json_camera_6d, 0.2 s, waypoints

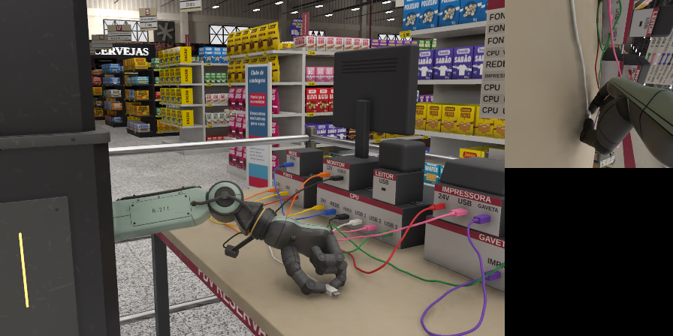R 146 227 854, 42 72 -55, 87 -15 46, 3, tips 22 40 128, 24 71 130, 8 52 79, -13 50 71. Base. Camera 382, -1 -98 -18
{"arm": {"position": [0.146, 0.227, 0.854], "rotation": [-0.250, 0.676, 0.693, 0.873, -0.152, 0.464], "gripper": 0.003, "thumb": [0.022, 0.040, 0.128], "index": [0.024, 0.071, 0.130], "middle": [0.008, 0.052, 0.079], "ring": [-0.013, 0.050, 0.071]}, "base": [0.000, 0.000, 0.000]}

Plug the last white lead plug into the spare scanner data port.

{"arm": {"position": [0.146, 0.213, 0.854], "rotation": [-0.255, 0.676, 0.692, 0.871, -0.150, 0.467], "gripper": 0.000, "thumb": [0.025, 0.060, 0.117], "index": [0.029, 0.051, 0.119], "middle": [0.008, 0.053, 0.077], "ring": [-0.013, 0.050, 0.068]}, "base": [0.000, 0.000, -0.001]}
